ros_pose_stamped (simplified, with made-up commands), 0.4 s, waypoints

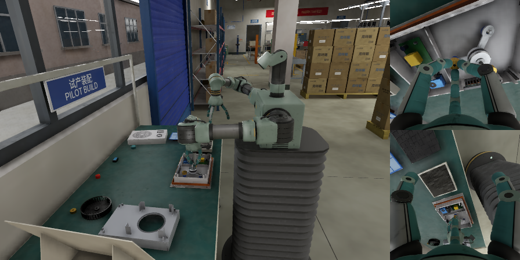R 325 -344 1044, 1 1 -100, -63 78 0, 142, tips 0 -82 147, 71 41 146, -71 41 146. L 432 -54 873, 0 0 -100, -21 98 0, 13, tips 0 14 147, 13 -7 147, -13 -7 147. Base. Camera 257 1143 1545, 13 -92 -36, -99 -12 -3
right_pose: {position: {x: 0.3246, y: -0.3438, z: 1.0438}, orientation: {x: -0.334, y: 0.943, z: 0.002, w: 0.003}}
right_gripper: {position: 0.1421}
right_thumb: {thumb_x: 0.0000, thumb_y: -0.0819, thumb_z: 0.1467}
right_index: {index_x: 0.0710, index_y: 0.0410, index_z: 0.1463}
right_middle: {middle_x: -0.0713, middle_y: 0.0412, middle_z: 0.1463}
left_pose: {position: {x: 0.4318, y: -0.0537, z: 0.8731}, orientation: {x: 0.107, y: -0.994, z: 0.000, w: 0.001}}
left_gripper: {position: 0.0125}
left_thumb: {thumb_x: 0.0000, thumb_y: 0.0135, thumb_z: 0.1466}
left_index: {index_x: 0.0131, index_y: -0.0068, index_z: 0.1471}
left_middle: {middle_x: -0.0126, middle_y: -0.0071, middle_z: 0.1470}
base: {forward: 0.0000, left: 0.0000, turn_left: 0.000}

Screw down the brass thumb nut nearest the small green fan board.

right_pose: {position: {x: 0.3246, y: -0.3439, z: 1.0438}, orientation: {x: -0.334, y: 0.943, z: 0.001, w: 0.003}}
right_thumb: {thumb_x: 0.0000, thumb_y: -0.0820, thumb_z: 0.1463}
right_index: {index_x: 0.0711, index_y: 0.0412, index_z: 0.1462}
right_middle: {middle_x: -0.0712, middle_y: 0.0413, middle_z: 0.1464}
left_pose: {position: {x: 0.4323, y: -0.0541, z: 0.8653}, orientation: {x: 0.181, y: -0.983, z: 0.000, w: 0.001}}
left_gripper: {position: 0.0097}
left_thumb: {thumb_x: 0.0000, thumb_y: 0.0134, thumb_z: 0.1466}
left_index: {index_x: 0.0112, index_y: -0.0066, index_z: 0.1461}
left_middle: {middle_x: -0.0107, middle_y: -0.0050, middle_z: 0.1450}
base: {forward: 0.0000, left: 0.0001, turn_left: 0.000}
